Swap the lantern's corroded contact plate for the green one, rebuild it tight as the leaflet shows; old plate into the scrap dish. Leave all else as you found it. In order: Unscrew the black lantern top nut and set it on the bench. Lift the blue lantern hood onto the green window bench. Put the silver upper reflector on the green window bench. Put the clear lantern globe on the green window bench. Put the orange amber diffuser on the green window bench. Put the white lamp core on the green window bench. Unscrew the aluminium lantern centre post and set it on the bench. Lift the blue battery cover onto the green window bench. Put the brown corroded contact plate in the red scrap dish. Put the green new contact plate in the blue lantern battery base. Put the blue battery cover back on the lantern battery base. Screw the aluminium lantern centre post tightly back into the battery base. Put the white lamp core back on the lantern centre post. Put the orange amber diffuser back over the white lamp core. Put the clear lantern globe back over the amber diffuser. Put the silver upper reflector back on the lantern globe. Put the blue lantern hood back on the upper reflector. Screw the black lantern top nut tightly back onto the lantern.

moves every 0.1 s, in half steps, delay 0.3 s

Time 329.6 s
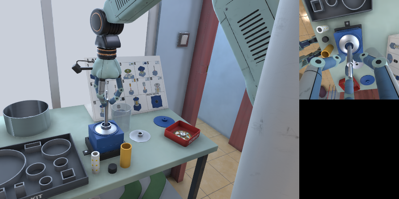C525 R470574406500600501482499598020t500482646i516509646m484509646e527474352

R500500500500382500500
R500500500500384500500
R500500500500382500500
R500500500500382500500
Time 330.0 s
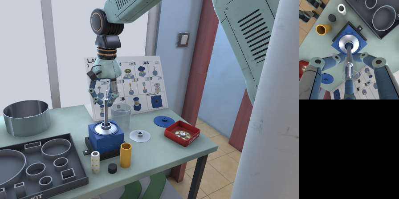C525 R470574406500600501418499557021t500482646i516509646m484509646e527474352

R500500500500382498500
R500500500500382498500
R500500500500380500500
R500500500500382500500
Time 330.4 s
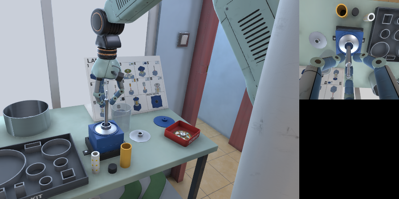C525 R470574406500600500404500471021t500482646i516509646m484509646e527474352

R500500500500380500500
R500500500500382500500
R500500500500382500500t500504500i496498500m504498500
R500500500500382500500
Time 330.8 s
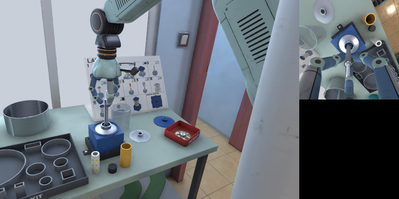C525 R470574406500600500463500407021t500482646i516509646m484509646e527474352

R500500500500388502500t500504500m504498500
R500500500500432502500t500500501i496498500m504497500
R500500500500478500500t500499500i496498500m504497500
Ri501500500m504497500
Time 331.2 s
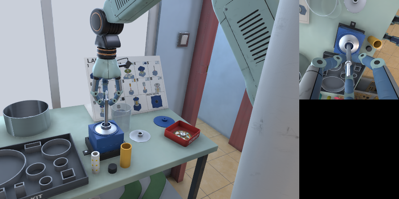C525 R470574406500600500548500412014t500485646i513507646m487508646e527474352

R498500500500500500500t500502499i499499499m501500499
R500500500500508500500t500510496i489493494m510494494
R500502502500550500500t500516493i481489488m517490488
R500500502500594500500t500515492i480488487m518489488
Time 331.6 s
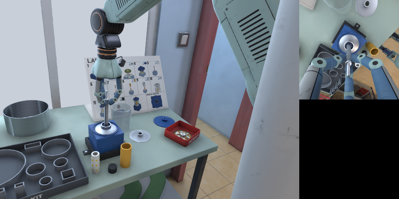C525 R470574406500600500557500418012t500484647i512507647m490506647e527474352

R500500500500614500500t500515492i480488487m518489487
R500500500500620500500t500517491i478487485m520487485
R500500500500618500500t500519489i476485482m523486482
R502500500500618500500t500520488i475485481
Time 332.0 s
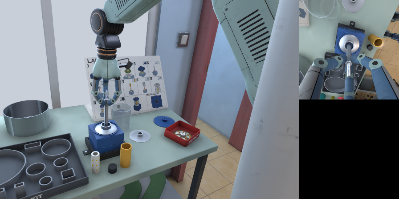C525 R470574406500600500502500400008t500487646i510507646m491506646e527474352

R502500500500616500500
R502500500498616500500
R500500500498620500500
R500500498500620498500
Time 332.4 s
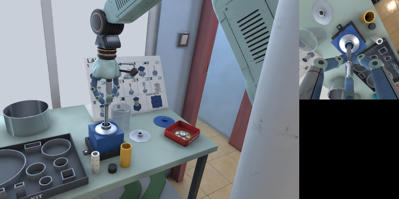C525 R470574406500600501423500436007t500487646i510507646m491506646e527474352

R500500498500620498500
R500500498500618500500
R500500498500618500500
R500500498500616500500
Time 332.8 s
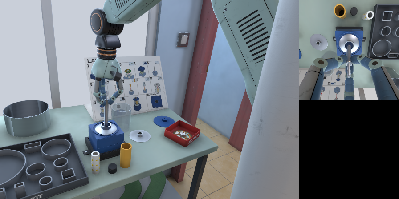C525 R470575406500600500402500521007t500487646i510507646m491506646e527475353

R500500498500618500500
R500500498500620500500
R500500498500618500500
R500500498500620500500
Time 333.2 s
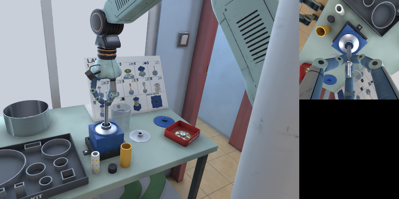C525 R470575406500600500456500590007t500487646i510507646m491506646e527475353

R498500498500620500500
R498500498502618500500
R498500498502618500500
R498500500500620500500
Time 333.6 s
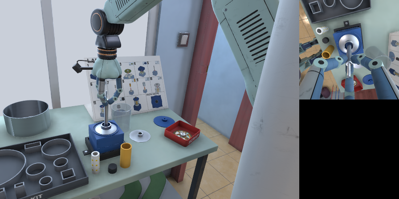C525 R470575406500600500543500590007t500487646i510507646m491506646e527475353

R498500500500618500500
R498500500500618500500t500515492i481488487m518488487
R498500500502618500500t500505498i493495497m507496497
R498500500502600500500t500499500i501500500m499500500
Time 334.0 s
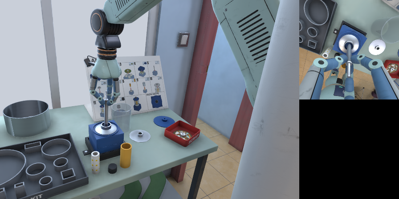C525 R470575406500600500597500523007t500487646i510507646m491506646e527475353

R498500500500520500500t500497500i503502500m497502500
R500500500500430500500t500496499i503502499m497502499
R500500500500388500500
R500500500500382500500t500499500
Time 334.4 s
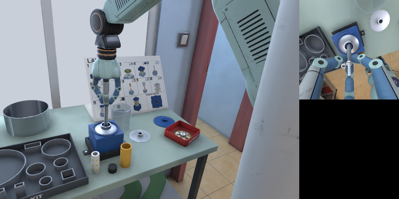C525 R470575406500600500594500466012t500485646i512508647m489507646e527474353

R500500500500382500500t500500501i502501501m497501501
R500500500498384500500t500499501i502500501
R500500500498382500500m497501501
R500502502500382500500
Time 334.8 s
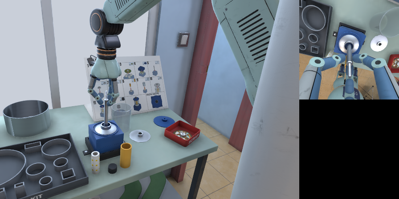C525 R470575406500600501587500550017t500483646i514509646m487509645e527474352

R500500500500382502500i501500500
R500500500500382500500
R500500500500380500500
R500500500500382500500
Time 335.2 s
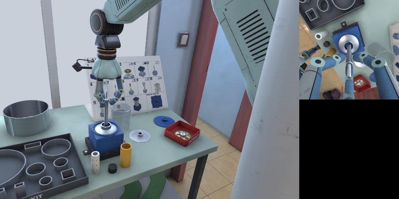C525 R470575406500600500504500600020t500482646i515509647m485509646e527474353

R500500500500382500500
R500500500500382500500
R500500500500382500500
R500500500500380500500
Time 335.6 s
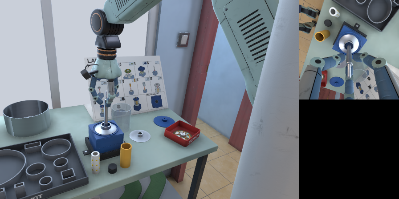C525 R470575406500600500432499573021t500482646i516509647m484510646e527474352

R500500500500382500500
R500500500500384500500
R500500500500382500500
R500500500500380500500
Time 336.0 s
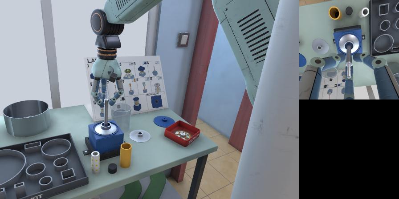C525 R470575406499600500402499482021t500482646i516509647m484510646e527474352

R500500500500382500500
R500500500500382500500
R500500500502382500500
R500500500502382500500t500504500i495497500m504497500
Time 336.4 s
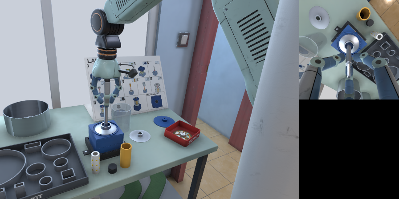C525 R470575406500600500443500418021t500482646i516509647m484510646e527474353

R500500500500384500500
R500500500500390500500t500504500
R500500500500432500500t500504500i495497499m504497500
Rt500504500i499499499m504498500
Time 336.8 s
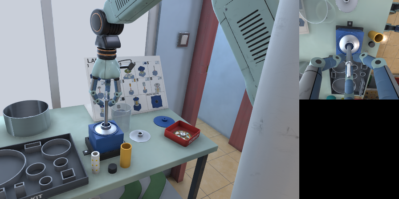C525 R470575406500600500530500405015t500485646i513508647m487508647e527474353

Rt500501500i498498499m502499499
R500500500500500500500t500508495i488493493m511494493
Rt500514491i480488487m518490487
R500500500500508500500t500515492m518490488
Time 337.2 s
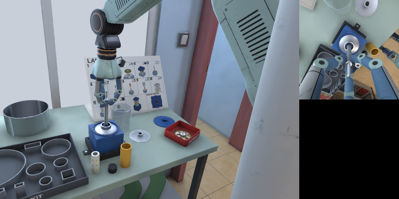C525 R470575406500600500557500418011t500486647i512507647m489506647e527474353

R500498500500550500500t500514493
R500498500500594500500
R500498500500616500500t500515492i480488487m518489488
R500498500500618500500t500517490i478487484m521488485
R500498500500618500500t500518489i476486482m523487483
